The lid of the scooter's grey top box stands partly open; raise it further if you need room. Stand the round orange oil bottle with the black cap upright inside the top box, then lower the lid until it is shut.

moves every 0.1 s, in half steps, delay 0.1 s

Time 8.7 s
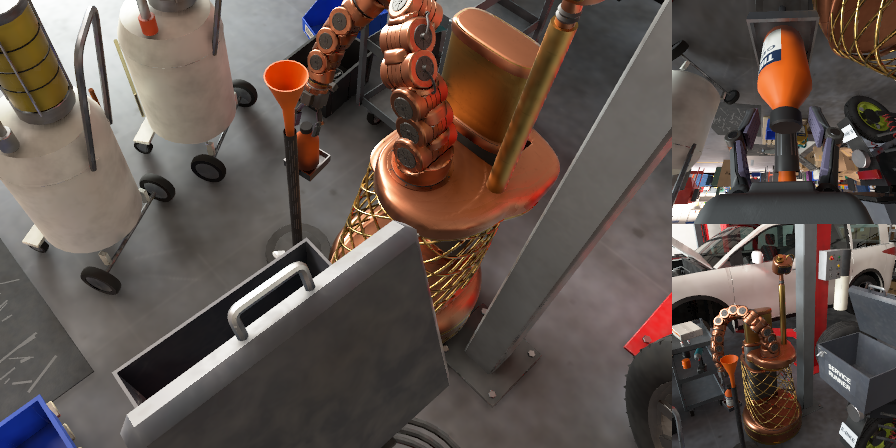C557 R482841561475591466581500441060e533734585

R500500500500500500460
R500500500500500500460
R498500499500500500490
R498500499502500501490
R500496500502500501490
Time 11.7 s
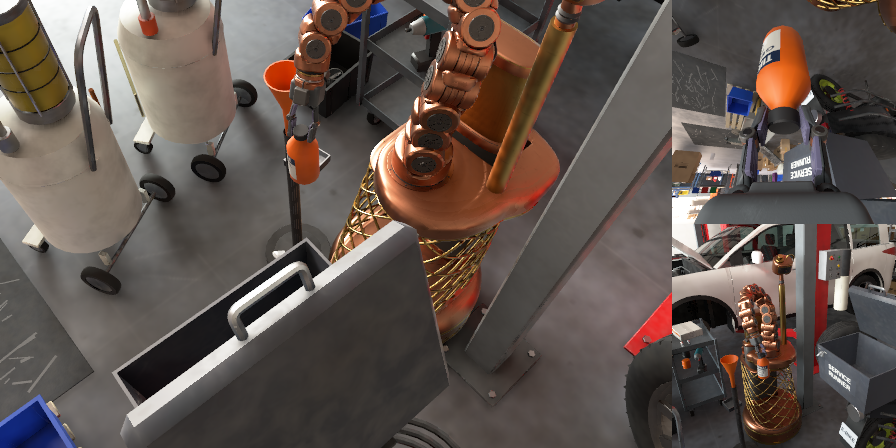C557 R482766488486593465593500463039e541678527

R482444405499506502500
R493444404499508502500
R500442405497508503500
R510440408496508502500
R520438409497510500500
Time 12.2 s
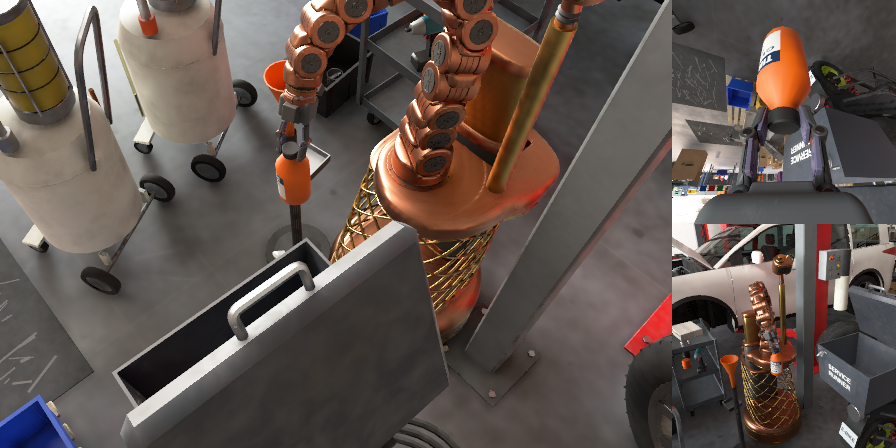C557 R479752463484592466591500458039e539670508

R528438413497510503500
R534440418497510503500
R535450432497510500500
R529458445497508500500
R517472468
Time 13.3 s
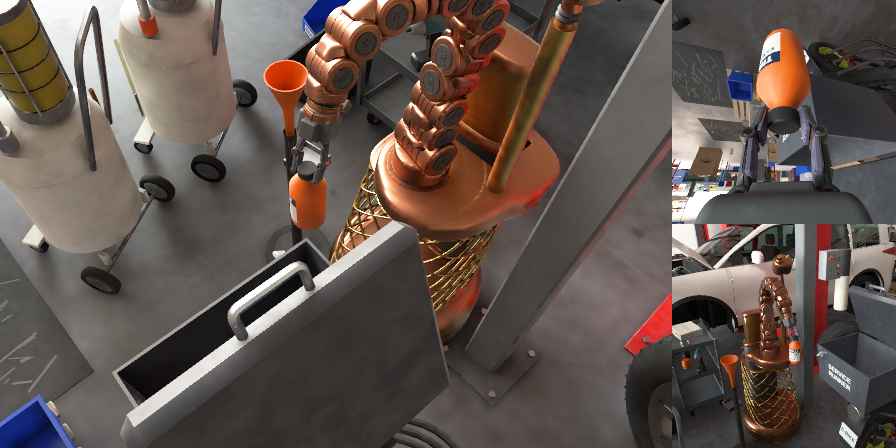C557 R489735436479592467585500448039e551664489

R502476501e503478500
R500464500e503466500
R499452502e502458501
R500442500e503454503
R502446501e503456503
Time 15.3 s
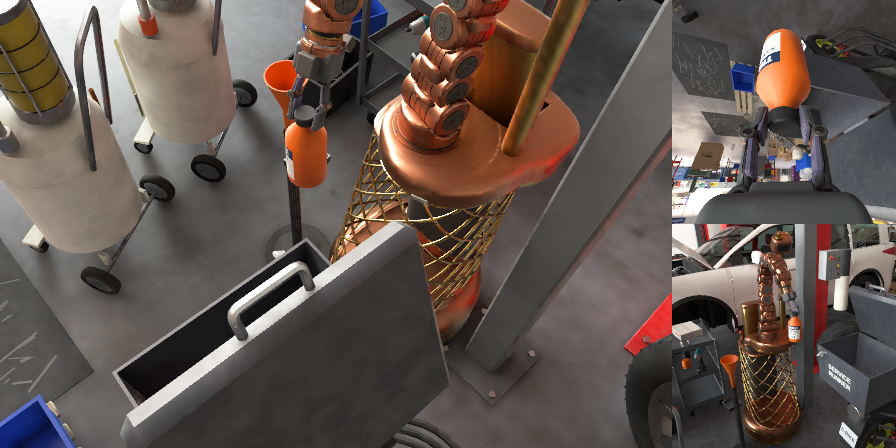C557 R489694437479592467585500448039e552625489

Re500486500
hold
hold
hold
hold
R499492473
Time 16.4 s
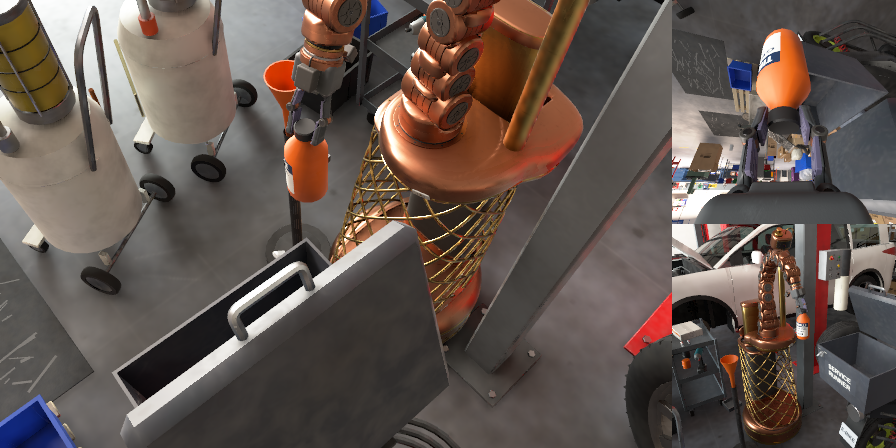C557 R489690421480592468585500448039e549621477

R497490387
R494500387
R493506388496498502500
R491516392
R485528395497498500500
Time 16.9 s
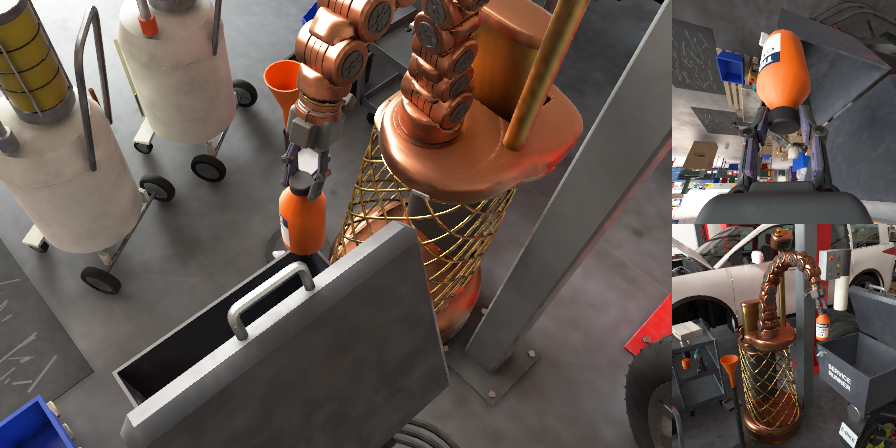C557 R489690392480592467586500449039e542626455

R481542402
R478556409
R475562415
R473572424499498502500
R472578431
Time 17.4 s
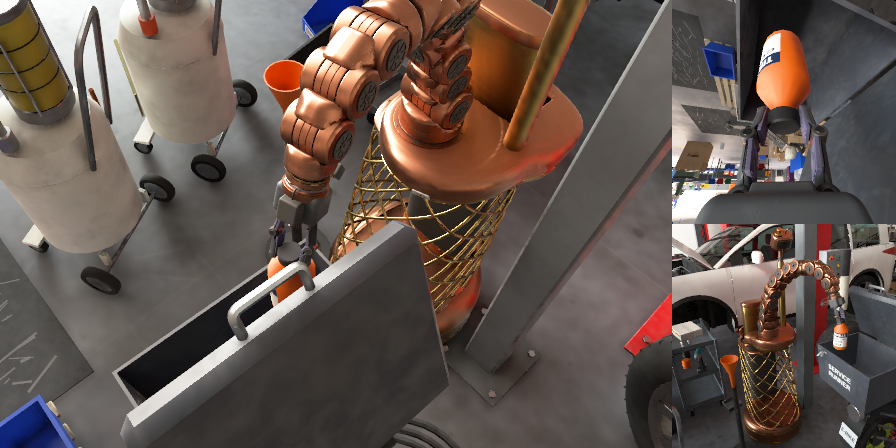C557 R484703366481592466587500450039e531637435

R470582437
R470584443
R472590450
R473592455
R474594459
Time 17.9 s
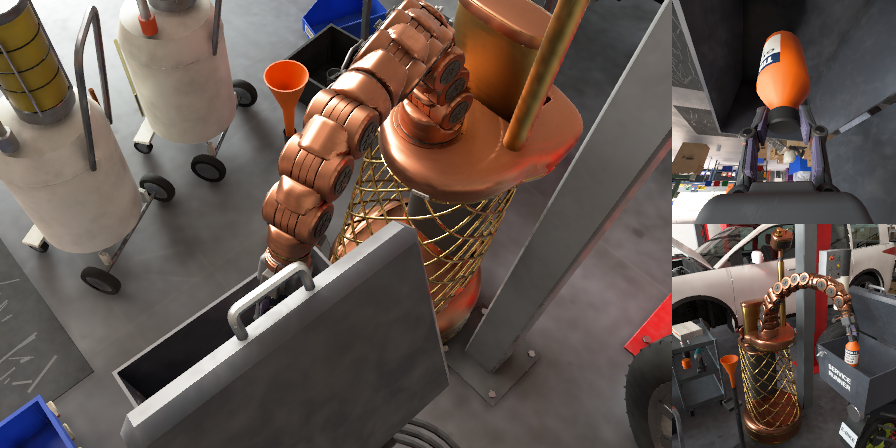C557 R478726350481592467587500451039e520654420

R478596468
R486588477
R492576491
R497558500499498502500
R499538502
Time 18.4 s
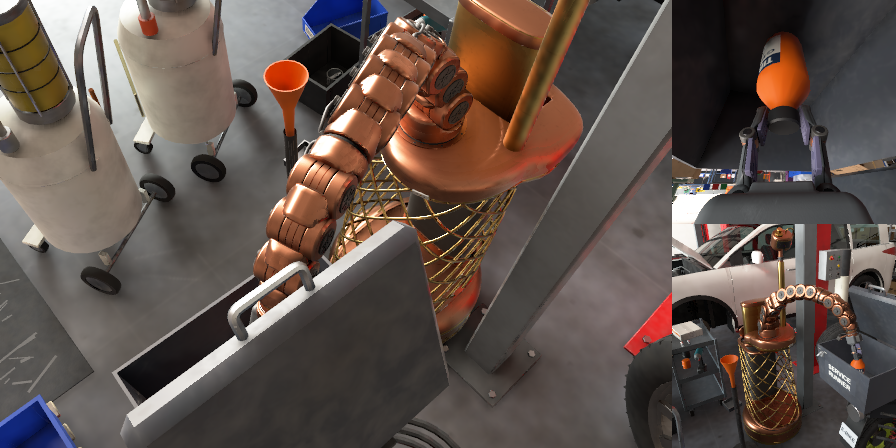C557 R473752342481592466587500451039e513671411

R499524504
R499514502
R499504502
hold
hold
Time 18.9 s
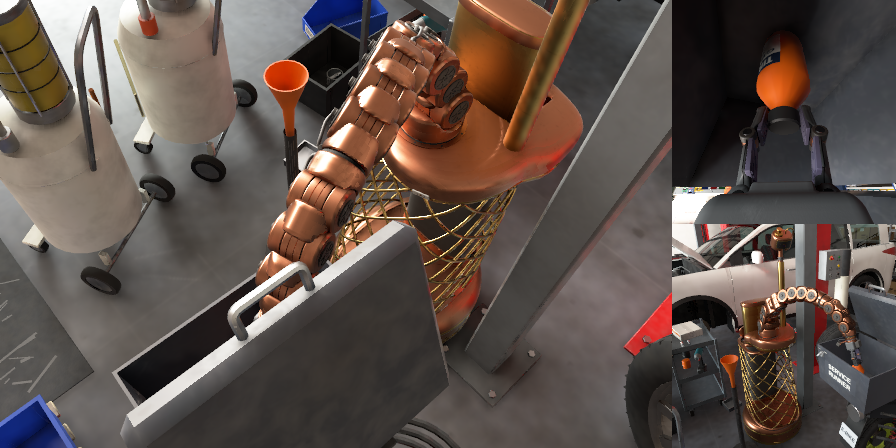C557 R473759342481592466587500451039e513675410

hold
R500502500500500500526
hold
hold
hold
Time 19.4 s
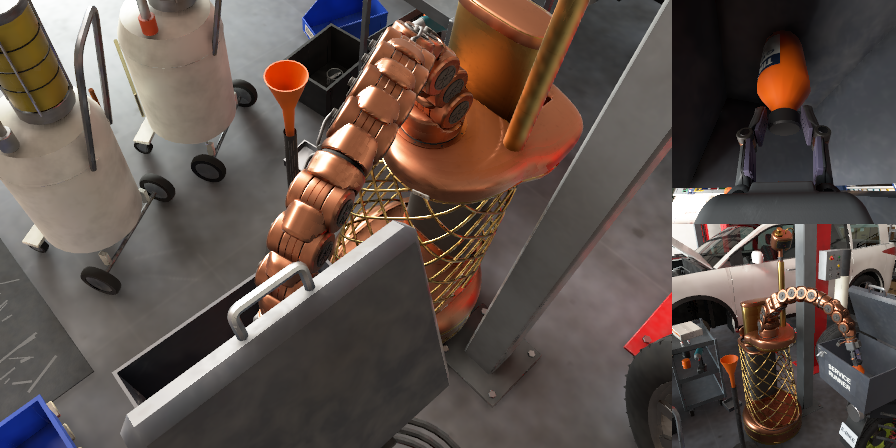C557 R473759342481592465587500451047e513675410

hold
hold
R500496500
R500474500
R500446500
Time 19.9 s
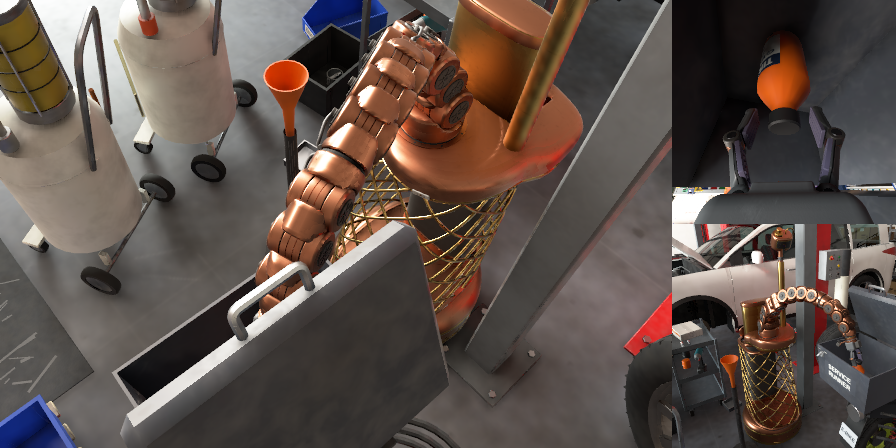C557 R473758342481592466587500451065e513675410

R502420504497502500500
R505406512496504499500
R510398519493508499500
R509398523491510498500
R510394525489510498500
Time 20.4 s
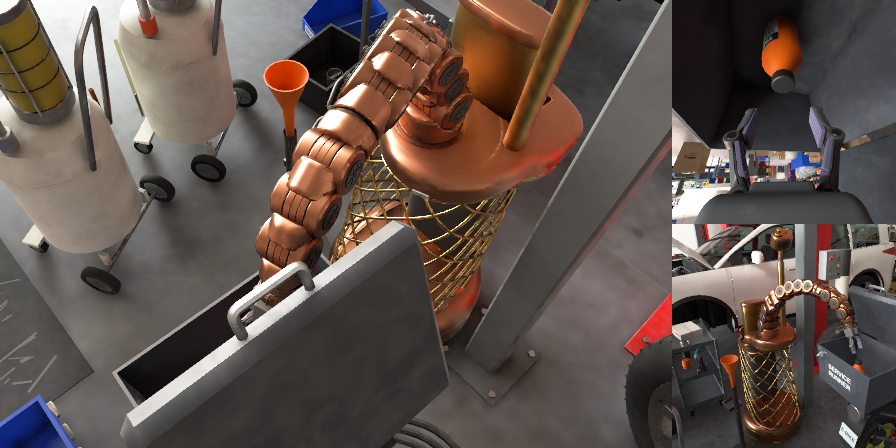C557 R474736345479590462585497448065e517662416

R512394523489510498500
R513392525489510498500
R513396527487512497500
R516396527487512497500
R519396527486512498500
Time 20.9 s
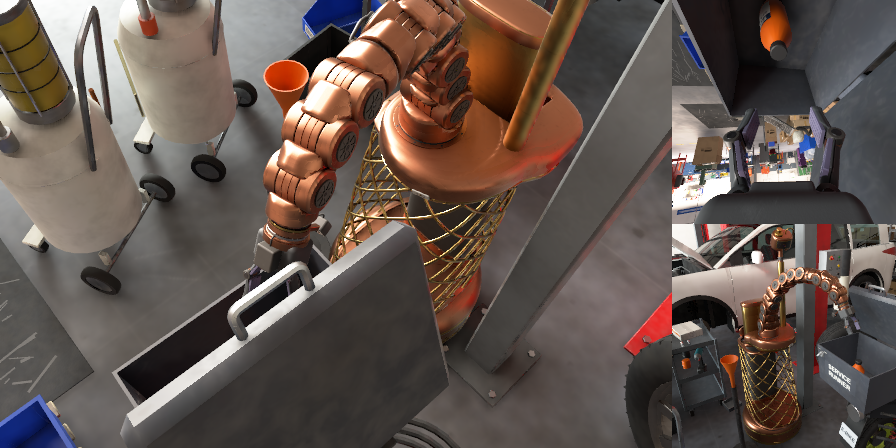C557 R477708351477585453580489441065e525645428

R517398526486512498500
R519396524486512498500e538458541
R521396521486512498500e538462538
R523396520483512498500
R527396515483512498500
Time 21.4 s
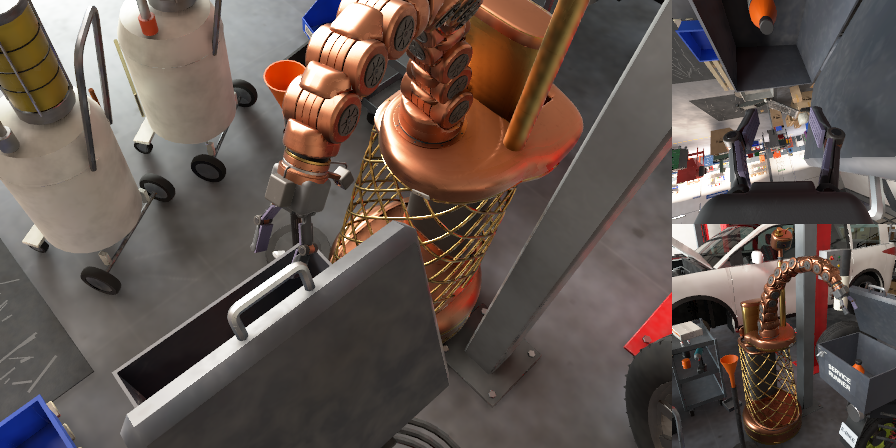C557 R483680358472578444573479435065e534633440

R529398506482514500500
R532396496479514500500
R536396486479514500500
R533404468477514499500
R529416448476514500500
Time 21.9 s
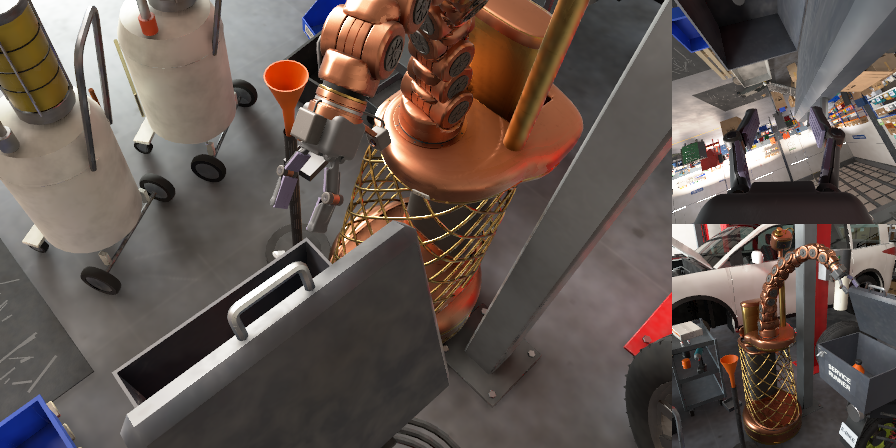C557 R491653358465568435564467431065e544625448

R512454428479512500500
R492492414483508501500
R476526421
R470540440
R473538458
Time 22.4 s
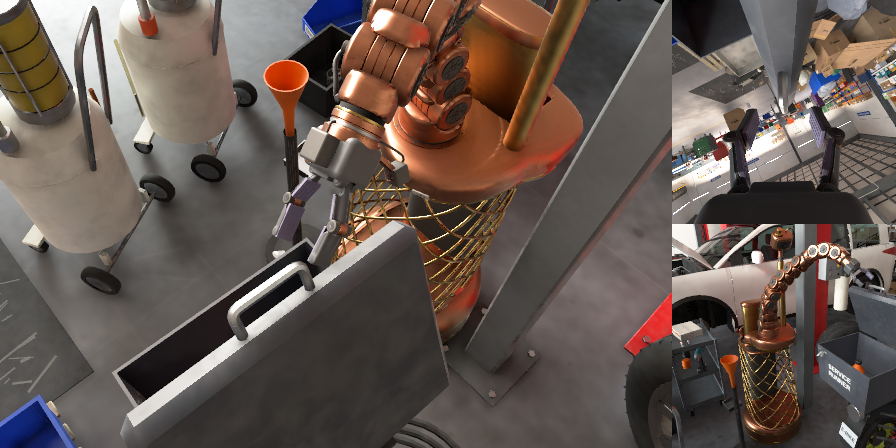C557 R491647340459559430558458430065e539631437

R481528467497500500500
R492516482
hold
R500502500
hold
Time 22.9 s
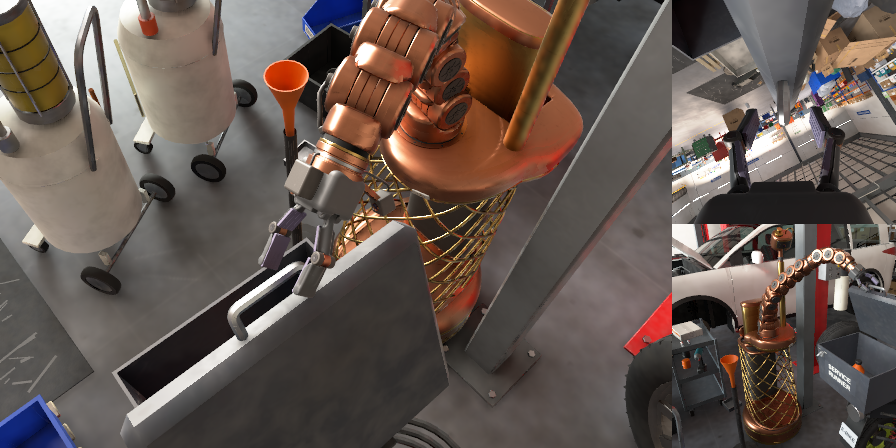C557 R488652334459558430558457431065e533636431

hold
R500500500500500500460
R500500500500500500460
R500500500500500500460
R500500500500500500460
R500500500500500500460
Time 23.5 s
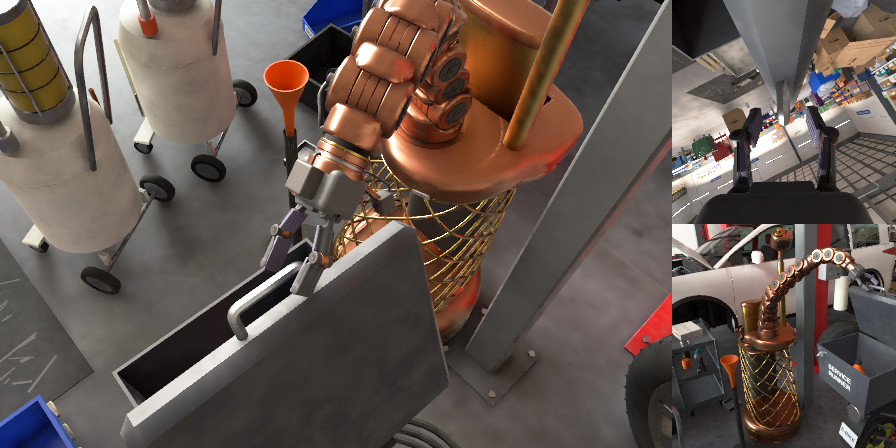C557 R488652334459558430558457431052e534636431

R500500500500500500460
R500500500500500500465
hold
hold
hold
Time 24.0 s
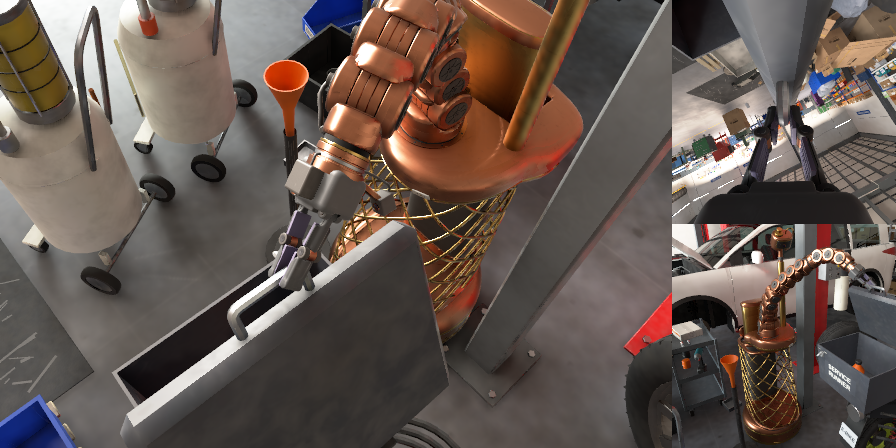C557 R488652334459558430558457431014e534636431

hold
hold
R495504506498498499500e498500509
R484512518494498495500e507492519
R471520533489500491500e518488537
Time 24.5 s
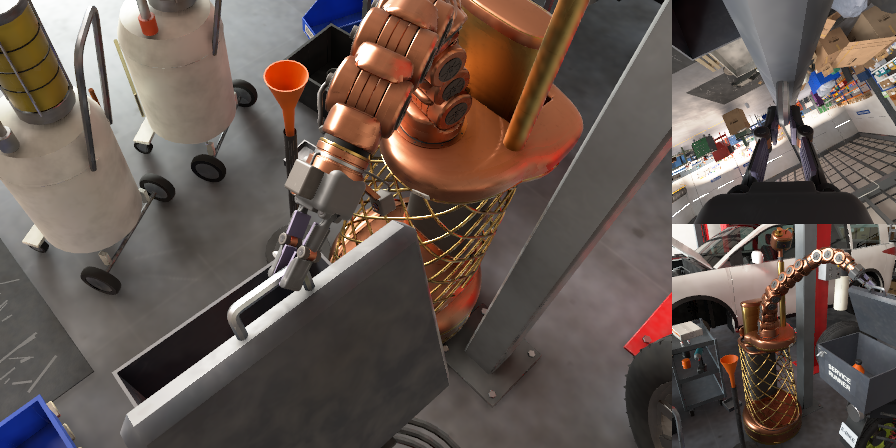C557 R488652335459558429558457431013e534636432

R464530545488500487500e517484541
R458536551487500484500e510492538
R456540554486500483500e503498534
R454546556485502484500e493502533
R453552557483502483500e480502538
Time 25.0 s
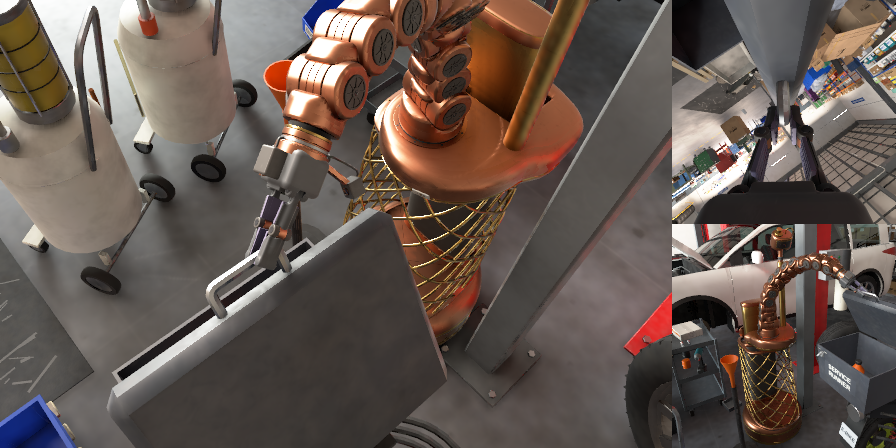C557 R478659346466551421553442439014e537633442

R450556558482500482500e461500545
R450562558482500482500
R456568554482500482500e436510553
R457570550482502482500e427520554
R460572547482502482500e418528559
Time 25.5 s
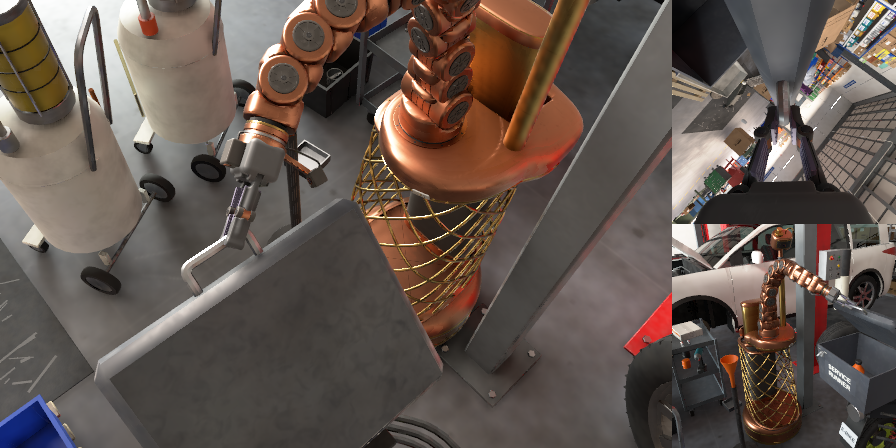C557 R466674360474540412542423452013e525634455

R462576544482500482500e407540562
R463582542480500480500e404556562
R467586538479500482500e407568559
R470588535479500482500
R474590530479500482500
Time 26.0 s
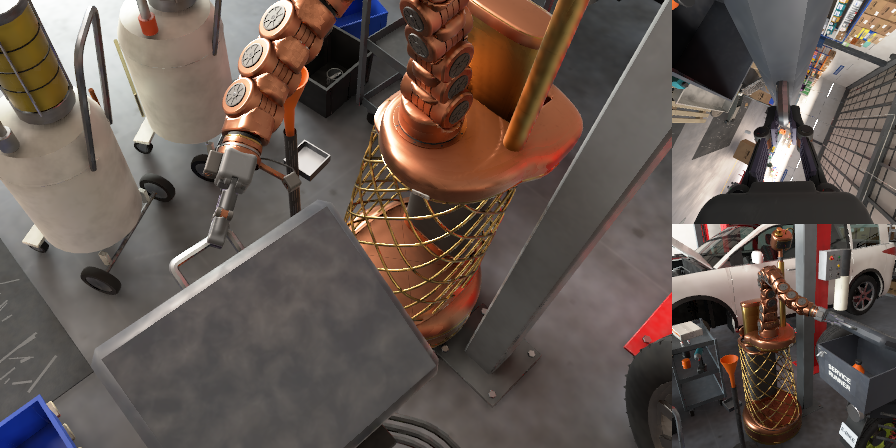C557 R456694372479527406528409468013e501646471

R476594527479500482500
R480594523479500482500
R483596520479500482500
R487592515479500482500
R491584511480500483500
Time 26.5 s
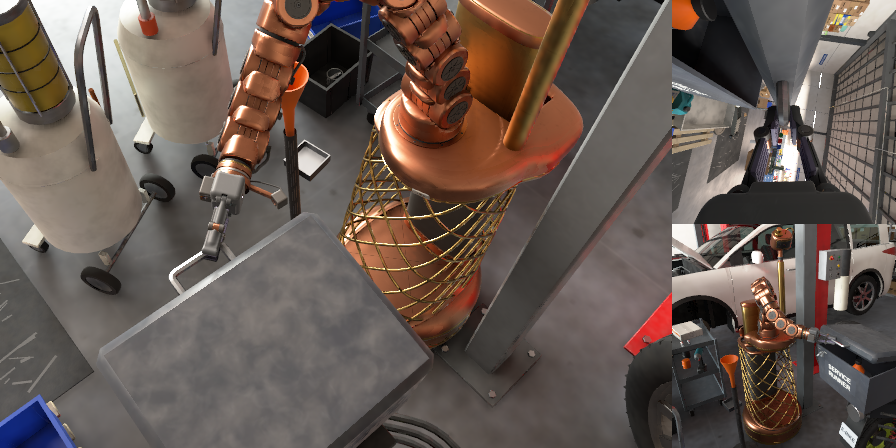C557 R450718379483511402512402487013e481670480

R495568506485500487500
R497550503489500491500
R500532500492500493500
R501522498
R501512498500500497500
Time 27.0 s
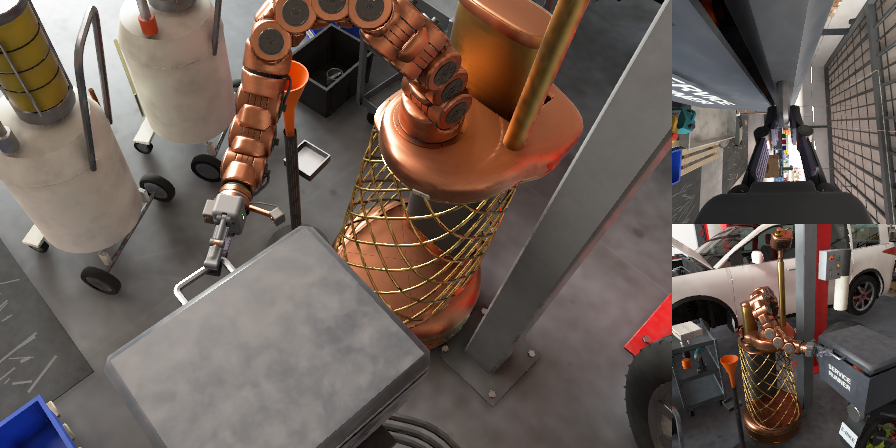C557 R448734381483500401501400500013e471689481

hold
hold
R501504498501500498540
R501504498501500498540
R501502498501500498540
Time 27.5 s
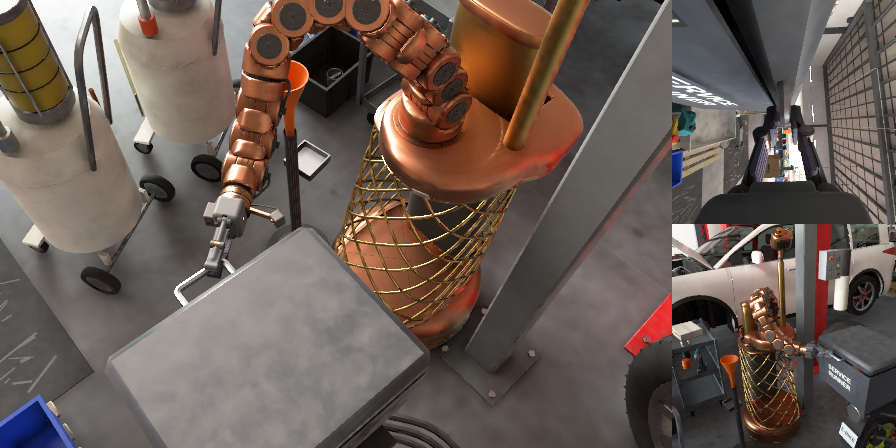C557 R448736381483499401500400501018e471691481

R501500498500500500540
R500500500500500500536
hold
hold
hold
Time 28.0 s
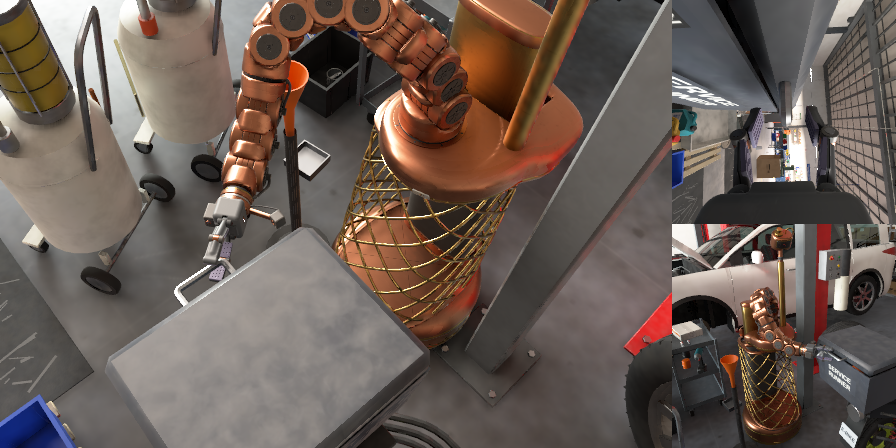C557 R448736381483500401500400500060e471691480

hold
hold
R500500503
R493500523
R485500548
R478498571
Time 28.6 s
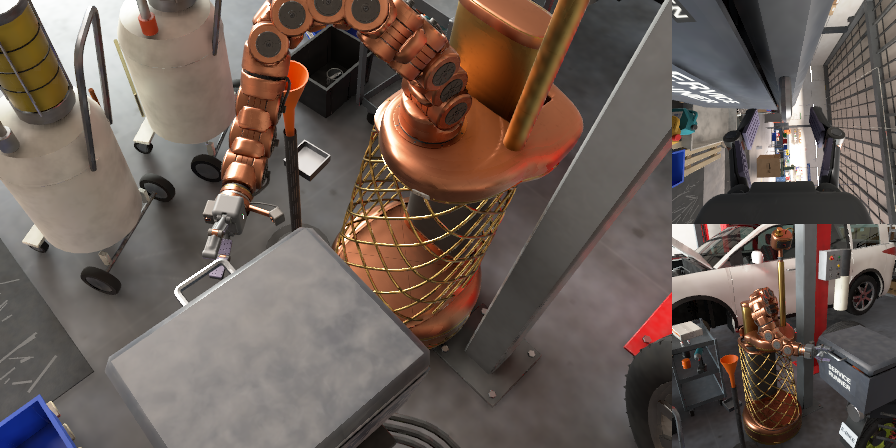C557 R447736385483500401500400500065e470691482

R475496581
R471492589
R471488589
R475486578
R480488560
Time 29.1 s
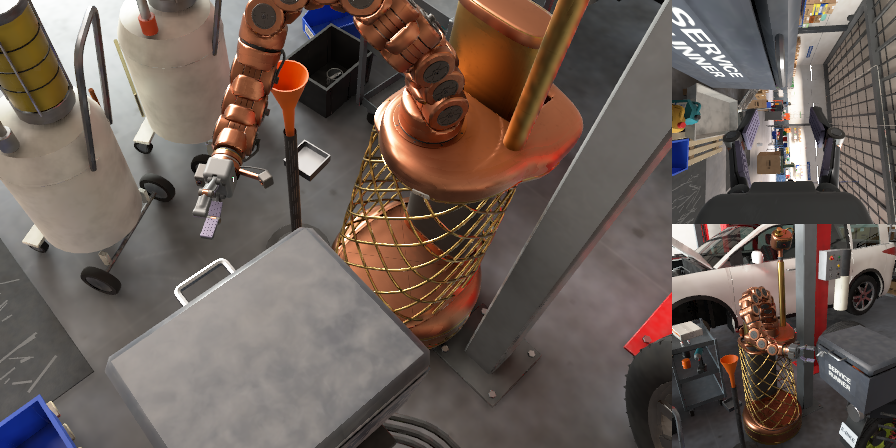C557 R440734406483500402500400500065e469688500

R488494532
R495498512
hold
hold
hold
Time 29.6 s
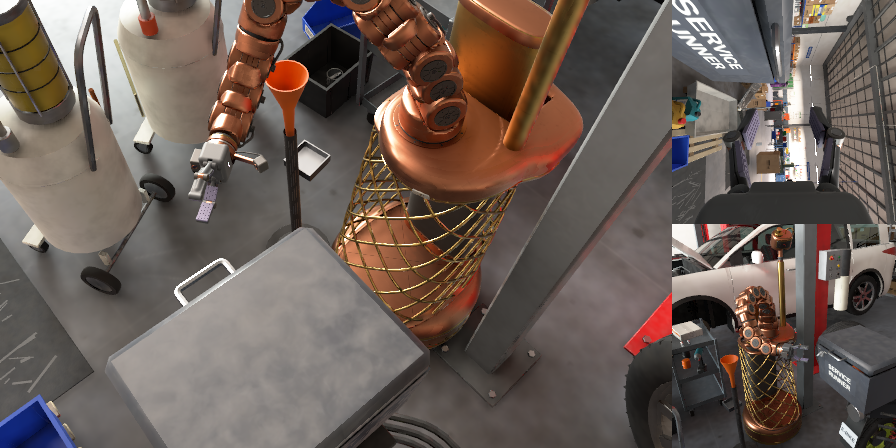C557 R438733412483500401500400500065e469686506

hold
hold
hold
hold
hold
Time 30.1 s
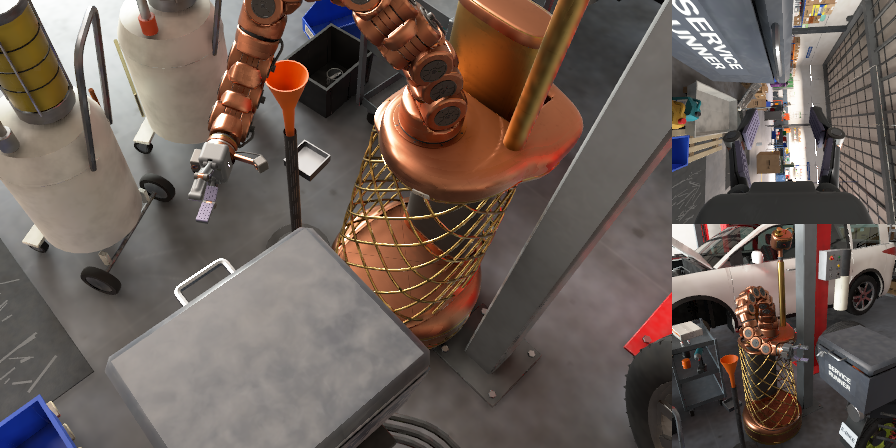C557 R438733412483500401500400500065e469686506

done
